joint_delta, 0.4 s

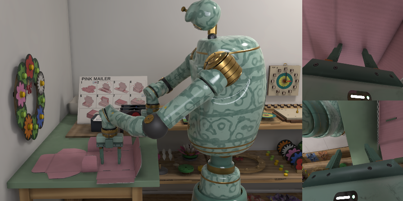R joints 49 42 -74 129 93 -119 26, 307 -149 67, -1 2 -100, 100 6 0, 70. L joints 55 12 -65 74 83 -109 -1, 492 61 15, 0 -1 -100, -100 -1 0, 61. Torso joints 355. Base. Camera 315 1429 600, 0 -97 -22, -100 0 -1

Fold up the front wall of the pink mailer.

R483468522384451556376500 L495500499494492511488501 B500500500
